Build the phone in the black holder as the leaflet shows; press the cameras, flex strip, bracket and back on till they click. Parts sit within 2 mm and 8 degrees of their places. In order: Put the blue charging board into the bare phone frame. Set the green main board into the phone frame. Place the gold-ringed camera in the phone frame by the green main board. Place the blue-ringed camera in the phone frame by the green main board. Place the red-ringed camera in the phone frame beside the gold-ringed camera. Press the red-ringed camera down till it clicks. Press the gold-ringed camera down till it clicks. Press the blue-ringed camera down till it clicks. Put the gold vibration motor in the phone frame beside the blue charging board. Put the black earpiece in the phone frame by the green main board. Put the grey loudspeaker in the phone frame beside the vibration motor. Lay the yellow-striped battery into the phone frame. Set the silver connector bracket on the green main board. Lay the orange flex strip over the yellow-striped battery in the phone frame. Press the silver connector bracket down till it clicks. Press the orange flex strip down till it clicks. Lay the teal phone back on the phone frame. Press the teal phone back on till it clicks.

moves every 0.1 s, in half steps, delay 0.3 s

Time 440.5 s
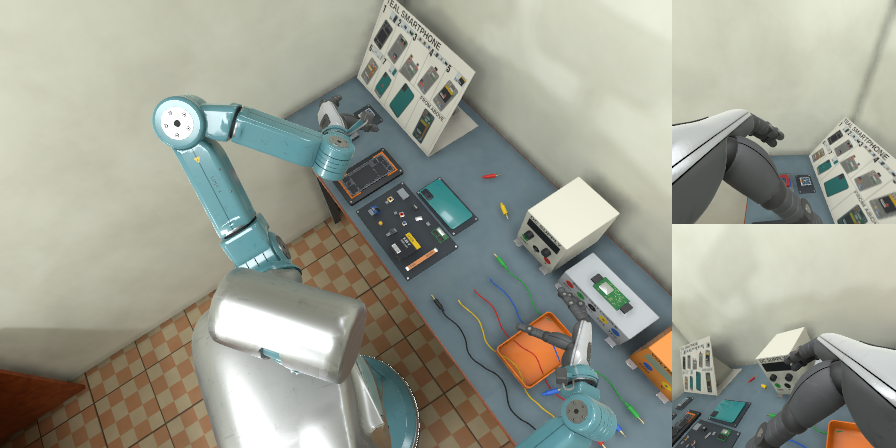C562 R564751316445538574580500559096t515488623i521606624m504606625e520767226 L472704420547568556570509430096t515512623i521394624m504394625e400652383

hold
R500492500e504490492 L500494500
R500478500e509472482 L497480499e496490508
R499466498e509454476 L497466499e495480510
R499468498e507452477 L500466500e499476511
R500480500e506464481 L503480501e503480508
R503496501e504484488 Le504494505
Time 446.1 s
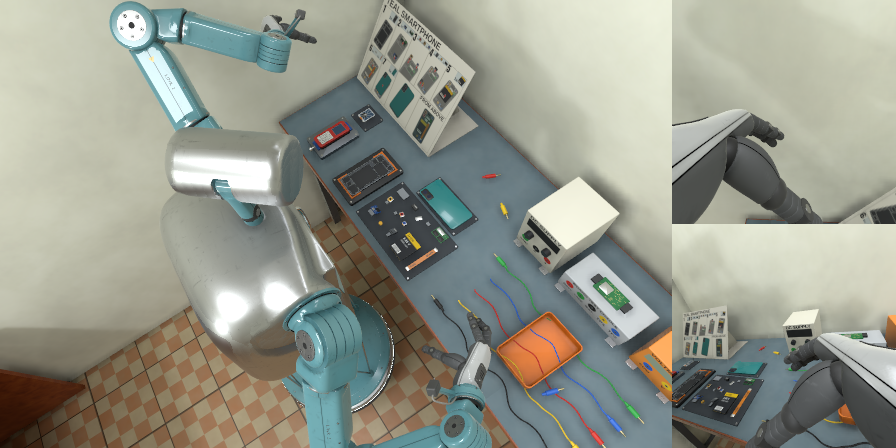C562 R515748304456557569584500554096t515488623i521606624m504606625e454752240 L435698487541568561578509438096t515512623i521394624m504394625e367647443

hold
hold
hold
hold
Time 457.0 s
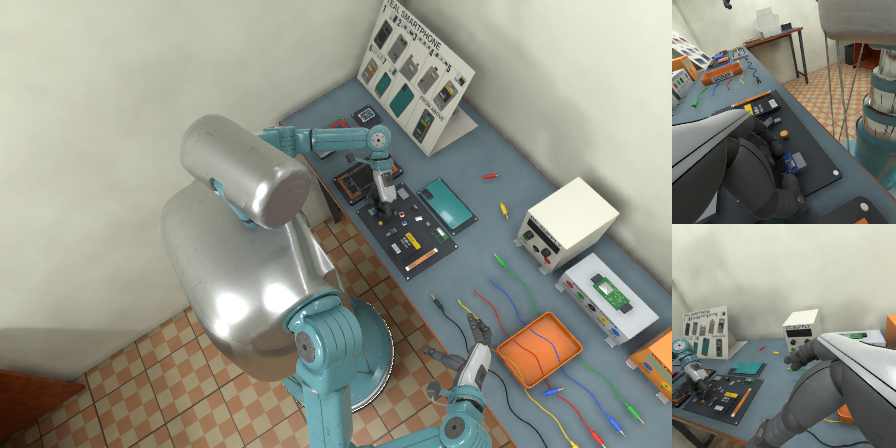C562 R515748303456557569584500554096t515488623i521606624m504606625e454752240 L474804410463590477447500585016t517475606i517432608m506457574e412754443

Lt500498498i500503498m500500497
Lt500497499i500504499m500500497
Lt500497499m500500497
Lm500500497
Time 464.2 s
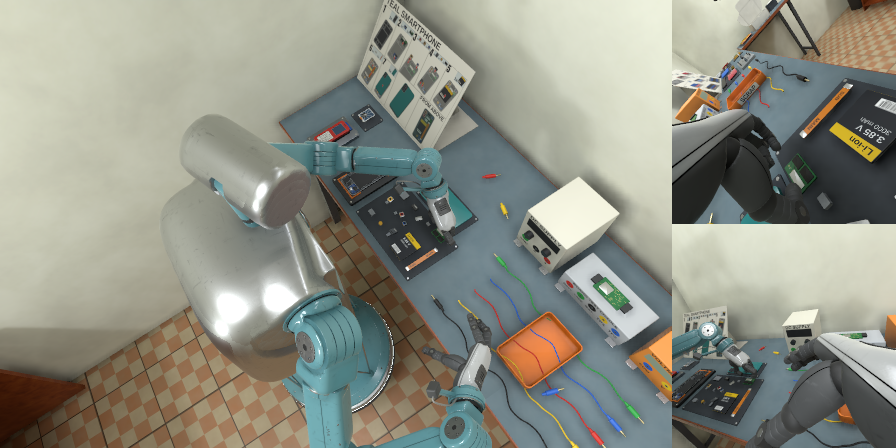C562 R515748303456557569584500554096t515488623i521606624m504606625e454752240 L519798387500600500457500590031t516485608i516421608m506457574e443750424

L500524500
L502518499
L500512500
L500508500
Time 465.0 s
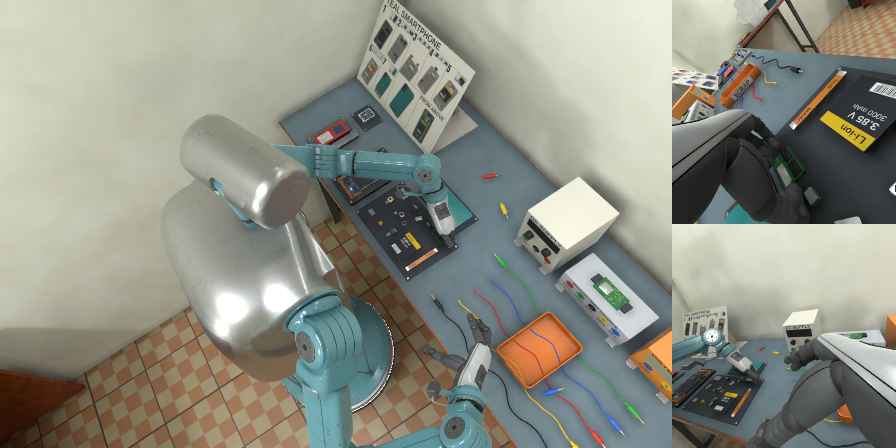C562 R515748303456557569584500554096t515488623i521606624m504606625e454752240 L519805387500600500457500590031t516485608i516422608m506457574e442751422

hold
Lt501495499i501505500
Li500505500
Lt500501500i500501500
Lt500499499i500502499m500500499
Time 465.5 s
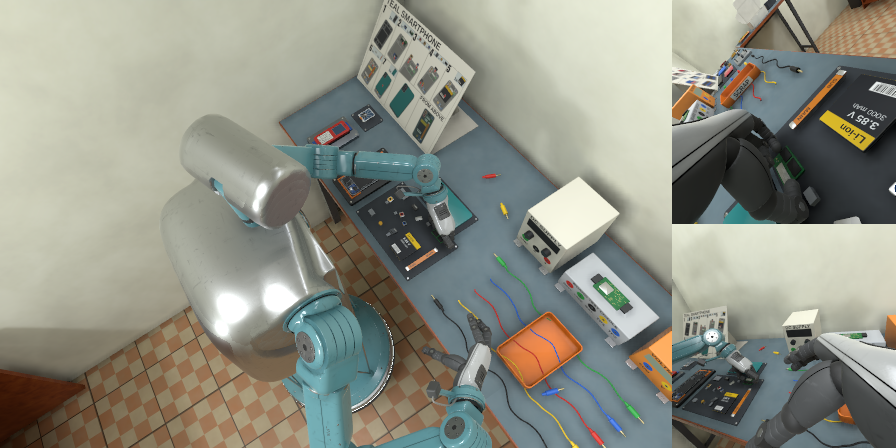C562 R515748303456557569584500554096t515488623i521606624m504606625e454752240 L519805387500600500457500590025t516481607i517425607m506457574e442751422

Lt500497499i501503499m500500497
hold
Lt500496499m500500497
Lm500500497
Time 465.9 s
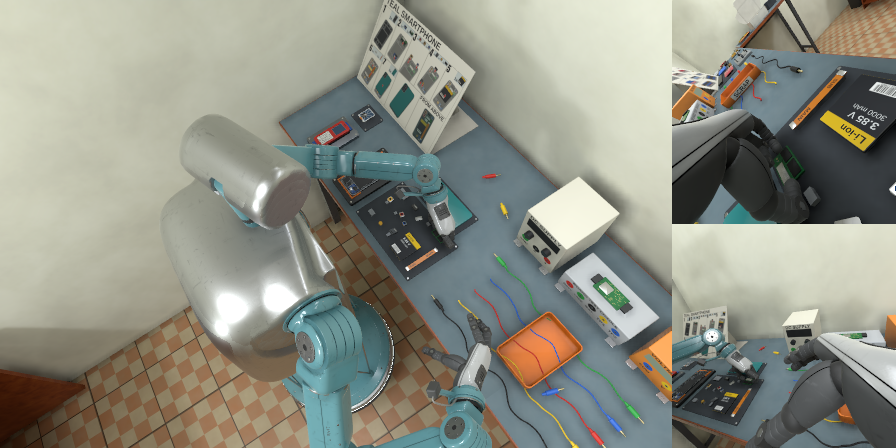C562 R515748303456557569584500554096t515488623i521606624m504606625e454752240 L519805387500600500457500590024t516481606i517427607m506457573e442751422

Li500504499m500500497
Lm500500497
hold
L500496500m500500497
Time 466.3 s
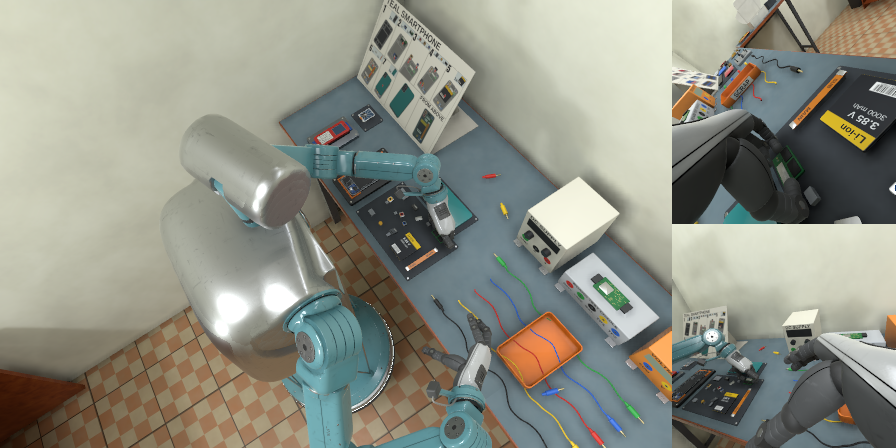C562 R515748303456557569584500554096t515488623i521606624m504606625e454752240 L519805387500600500457500590024t517480606i517426607m506457569e442751422

L500490500
L500482500
L500478500m500499499
L500472500
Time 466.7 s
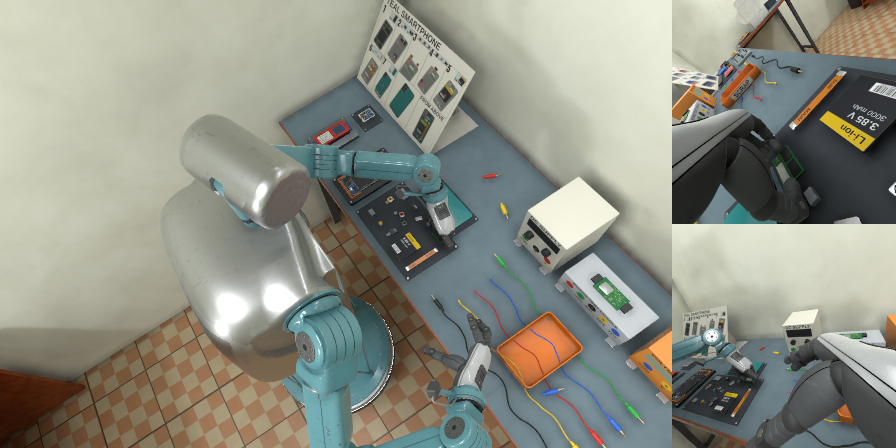C562 R515748303456557569584500554096t515488623i521606624m504606625e454752240 L519805387500600500457500590024t517480606i516426608m506457566e442751422

L500468500
L495470507
L487478518
L475482539500498500500
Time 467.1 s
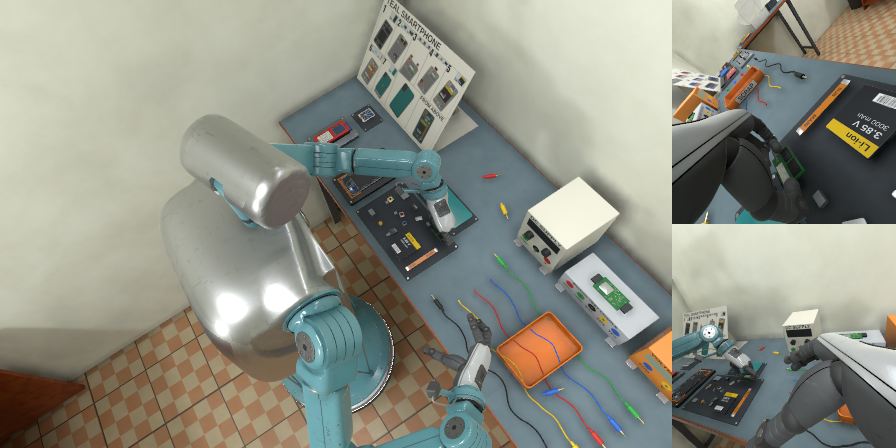C562 R515748303456557569584500554096t515488623i521606624m504606625e454752240 L519800387500600500457500590024t517480606i516426608m506456564e442750423

L458484560
L446484577498496501500
L440486585498494501500
L439490587
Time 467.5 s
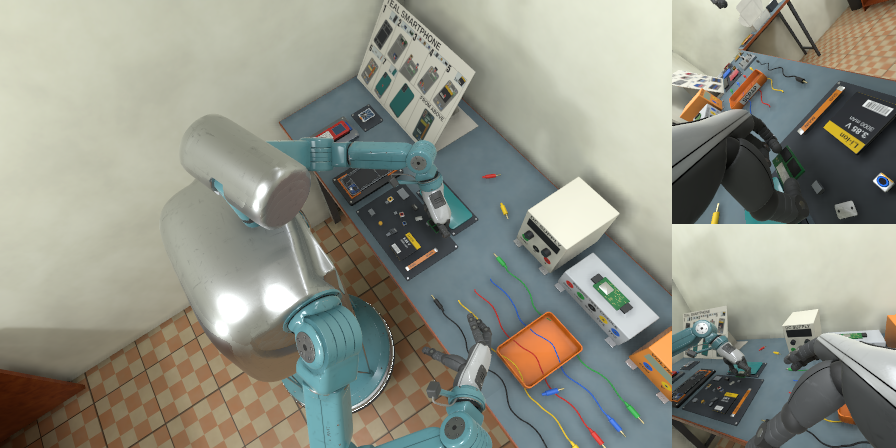C562 R515748303456557569584500554096t515488623i521606624m504606625e454752240 L515795392500600500456500590024t517480606i516426608m506456564e440750428

L439496587501496502500
L441500589501496502500
L439506587500494500500
L439512587500494500500
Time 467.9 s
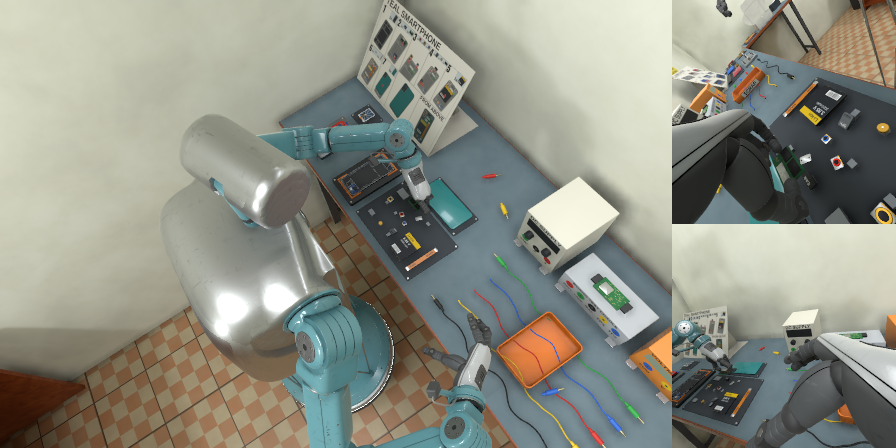C562 R515748303456557569584500554096t515488623i521606624m504606625e454752240 L503792410500600500453500588024t517480606i516426608m506456564e426751439

L439516587
L444518584498496501500
L449520574498496501500
L458520560501496502500
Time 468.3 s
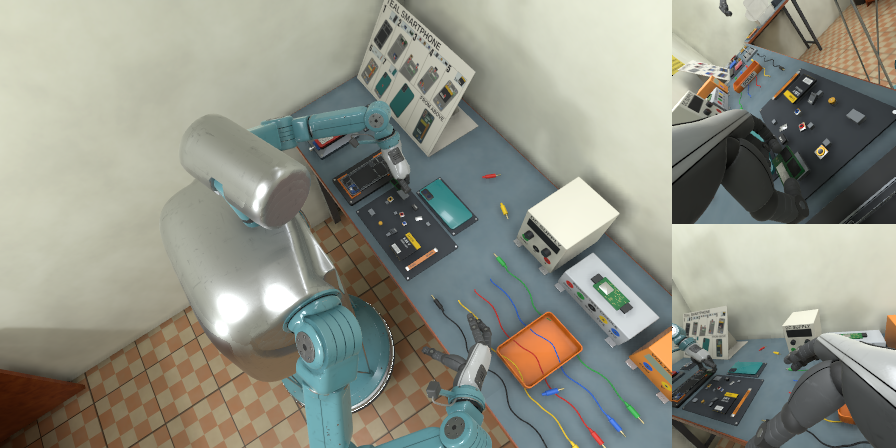C562 R515748303456557569584500554096t515488623i521606624m504606625e454752240 L490794428500600500450500586024t517480606i516426608m506456564e412750448

L471516541
L484510525
hold
hold
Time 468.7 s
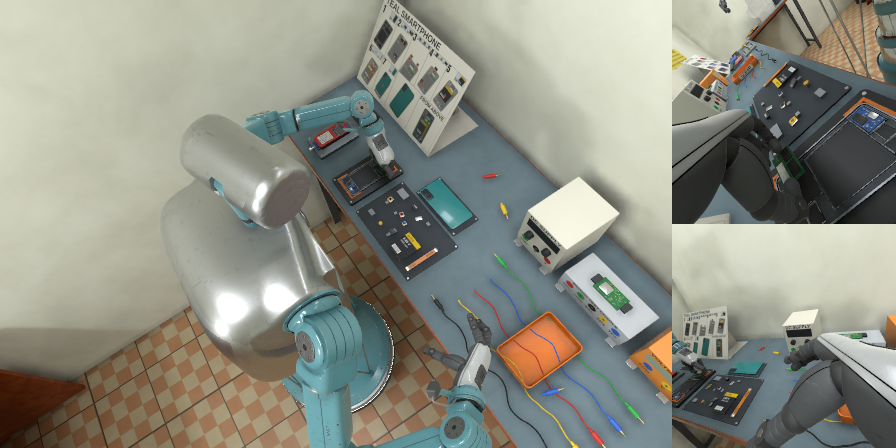C562 R515748303456557569584500554096t515488623i521606624m504606625e454752240 L480798442500600500448500585024t517480606i516426608m506456564e402747452

hold
L500500500
L500502500
L500506500500506500500
L498510501499514498500
L498512501499514498500
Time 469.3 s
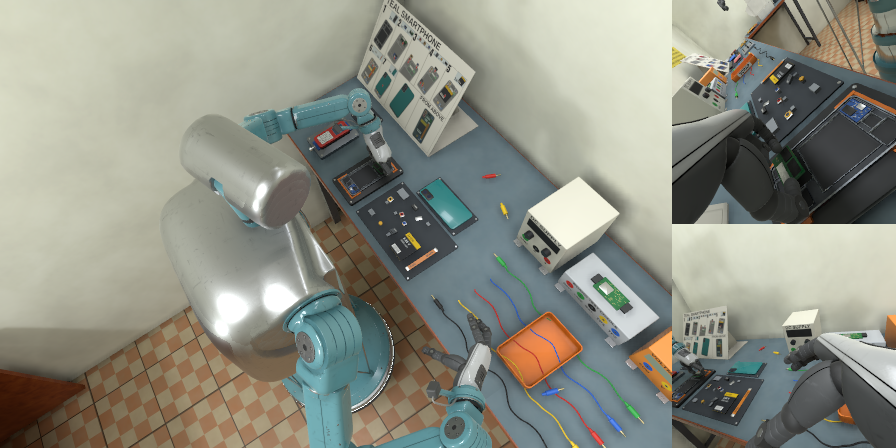C562 R515748303456557569584500554096t515488623i521606624m504606625e454752240 L479799444500600500448500585024t517480606i516426608m506456564e401747452

L500512500500510500500
L500510500
L500506500500502500500t499498500i500503499
Lt500499500i500501500
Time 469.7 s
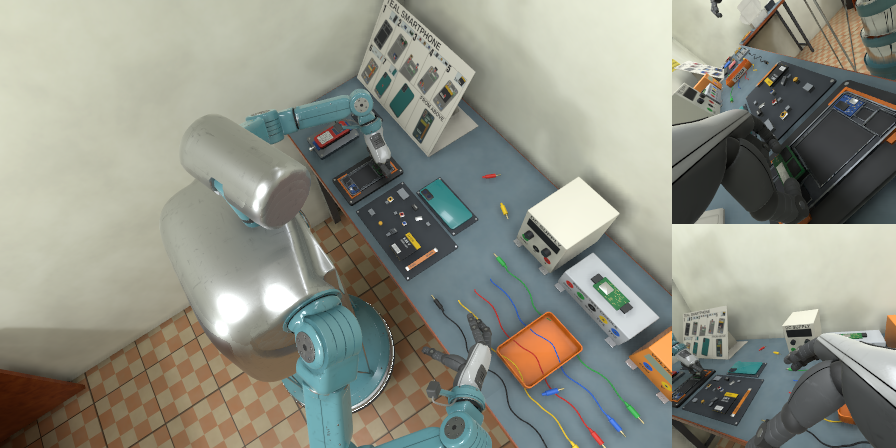C562 R515748303456557569584500554096t515488623i521606624m504606625e454752240 L479800444500600500454500589024t517480606i516426608m506456564e402747452

L500502500t500501500i500499500
Lt500501500i500498500
Lt499502500i500497500
Lt500502500
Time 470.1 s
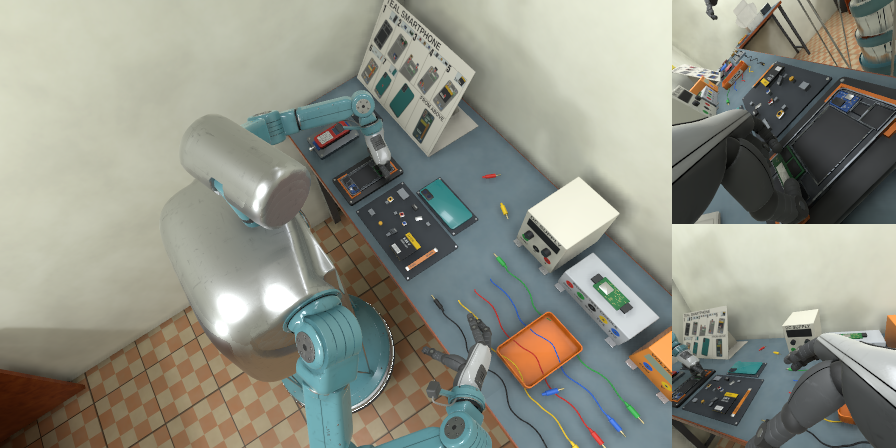C562 R515748303456557569584500554096t515488623i521606624m504606625e454752240 L479802444500600500456500590024t516480607i516426608m506456564e403748451

Lt499501500
Lt500501500
Li499499500
L500500500
Lt501500500i499499500
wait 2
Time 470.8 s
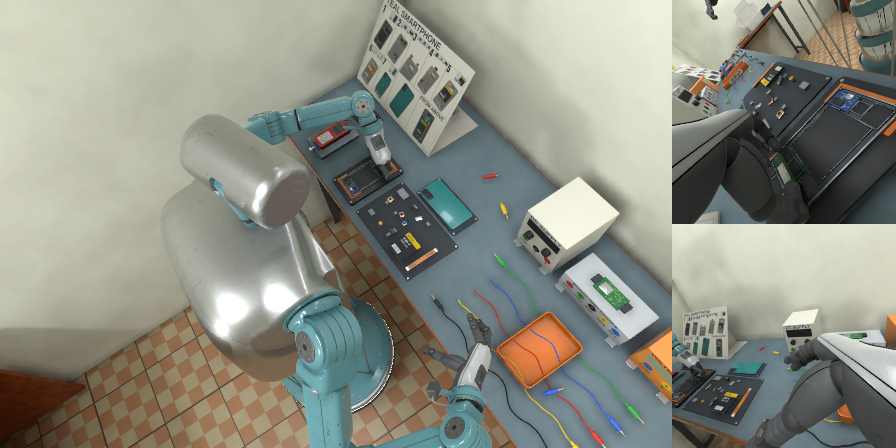C562 R515748303456557569584500554096t515488623i521606624m504606625e454752240 L479802444500600500456500590028t516483607i516423607m506456564e403748451

L500494500
L500486500
L500478500i500499500m500500503
L500476497t500497500i500503500m500501510
L505480483500498500500t501491500i501508500
L511486466500494500500t501488500i501512500m500500506
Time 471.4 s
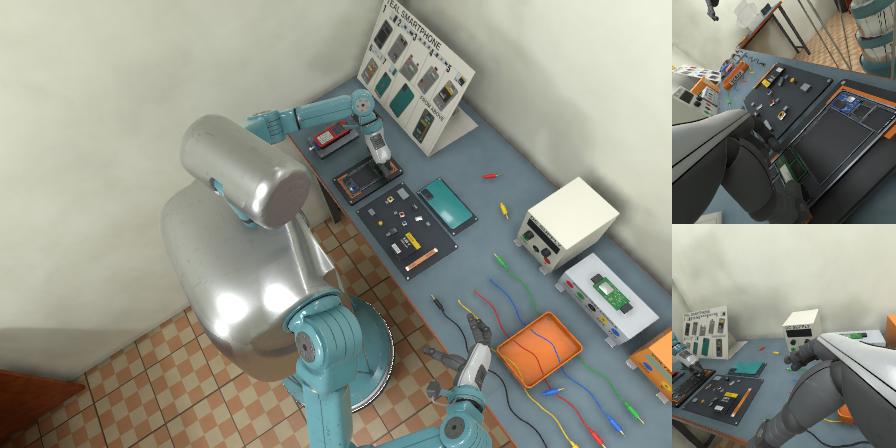C562 R515748303456557569584500554096t515488623i521606624m504606625e454752240 L479800444500600500456500590028t517483607i516423607m506456565e403747452

L517490438500488500500t500498500i500501500
L520494417500484500500t500500499i500501499m500500498
L522502410499484498500t500503500i501504500m500499500
L522510418499486498500t500499500i500505501m500500501
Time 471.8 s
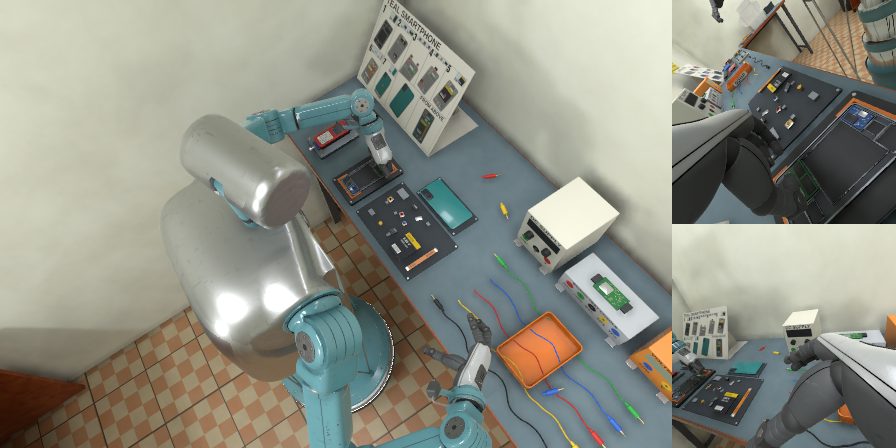C562 R515748303456557569584500554096t515488623i521606624m504606625e454752240 L480796439500600500453500588015t517474607i517432608m506457574e403747452

L517512438500488500500t500497500i500504501
L510512458500492500500t500496500
L506508479t500496500
Lt500500499i500503499m500500499
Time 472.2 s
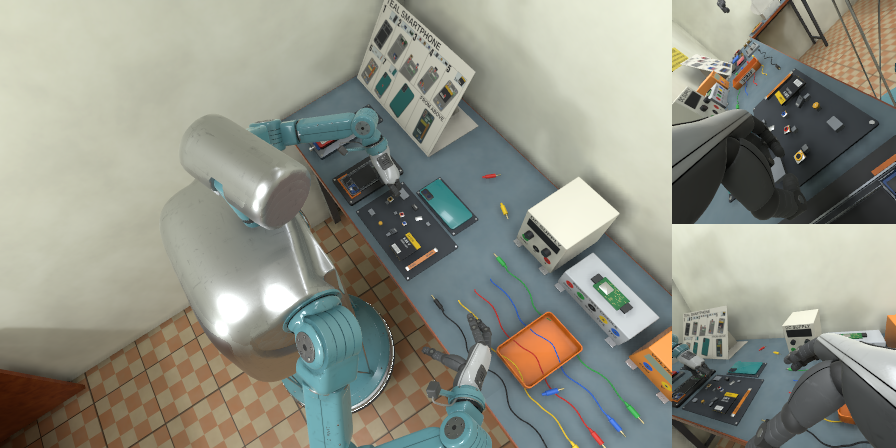C562 R515748303456557569584500554096t515488623i521606624m504606625e454752240 L485797422500600500444500583015t517475607i517434608m506456574e403752448

Lt501500500i500501500m500499500
Lt500501500i500501499m500500499
Lt500497499i500503498m500500498
L498506501t500498500i500499500m500500501
L498516501m500500501
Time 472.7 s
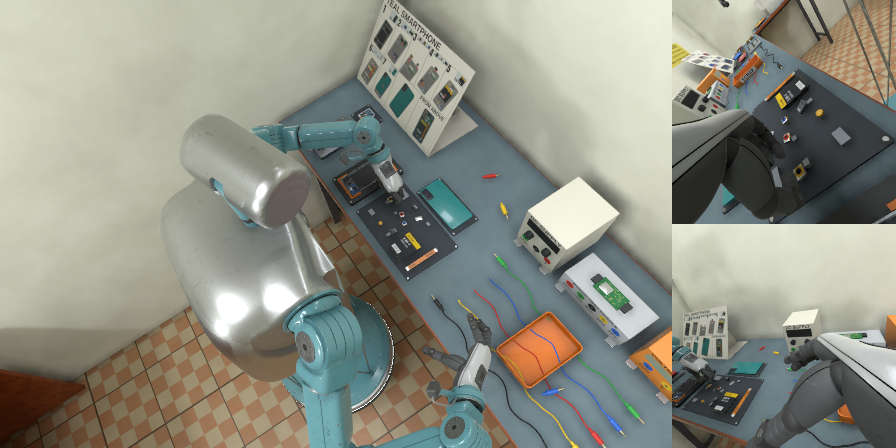C562 R515748303456557569584500554096t515488623i521606624m504606625e454752240 L486798418501600500442500581011t518472606i518436608m506456574e404754445

L498524501
L497524500
L497520500
L500514500501500502500
L501508502
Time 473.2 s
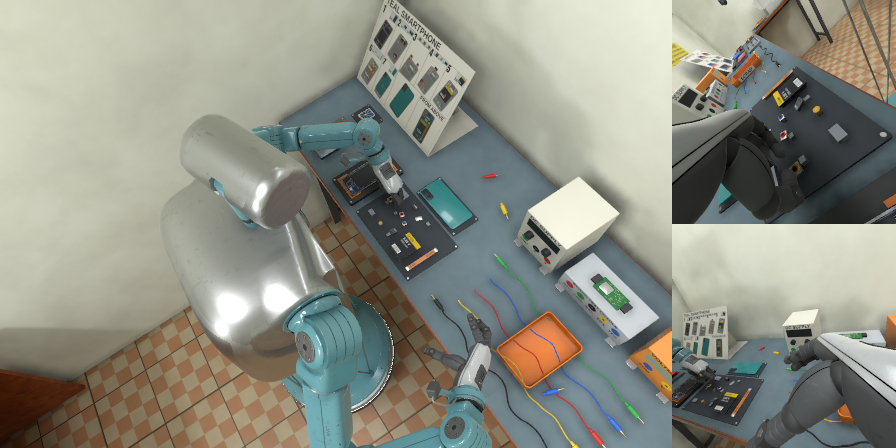C562 R515748303456557569584500554096t515488623i521606624m504606625e454752240 L486801418501600500442501581009t518470606i518435608m506457574e404754445

L501504502
L500502500
hold
Lt500498500i500503500
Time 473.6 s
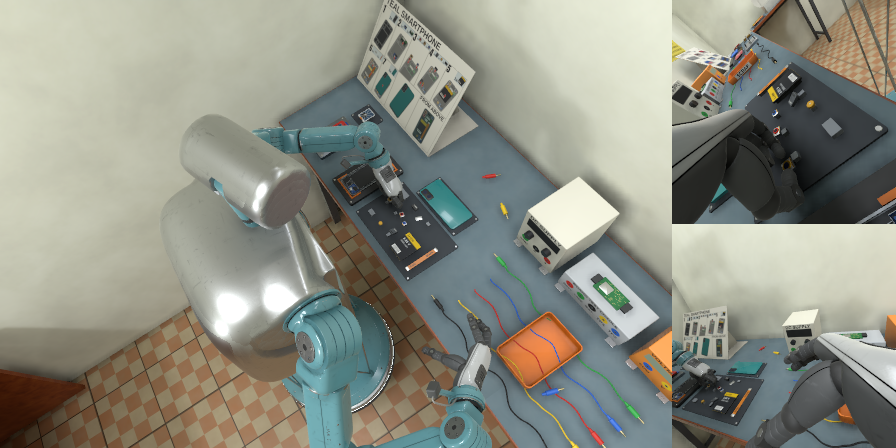C562 R515748303456557569584500554096t515488623i521606624m504606625e454752240 L486804418500600500442500581009t518470606i518435608m506457574e404755444

Lt500495500i500505500
hold
Li501505500
Lt500499500i500503500
